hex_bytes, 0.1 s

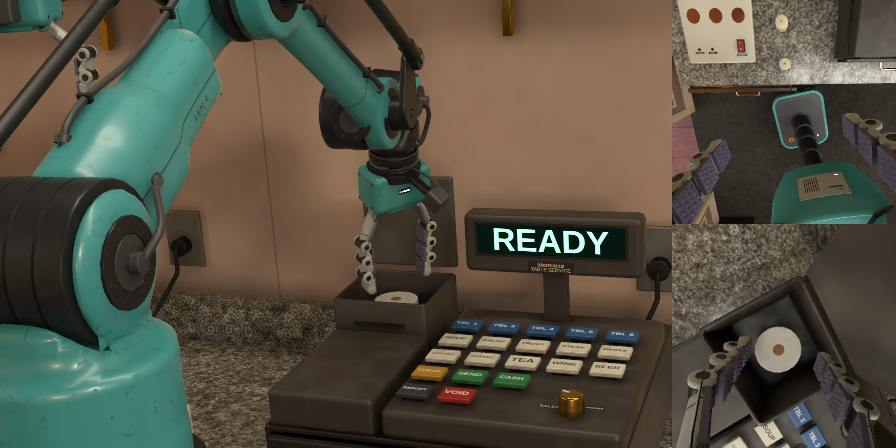R 41 481 1437, -4 97 25, 90 -8 44, 72. L -351 206 1224, 0 100 0, 98 0 -20, 116. Camera 701, -2 27 96, 100 8 0

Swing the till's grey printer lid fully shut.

81885D73D77E810738B97800800800800800800000
